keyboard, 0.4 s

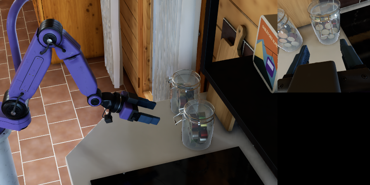R 46 1035 1203, 90 42 12, 13 0 -99, 70. Camera 1173, 0 62 79, 100 0 0

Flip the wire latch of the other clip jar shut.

> d3 f3 s8 e2 l2
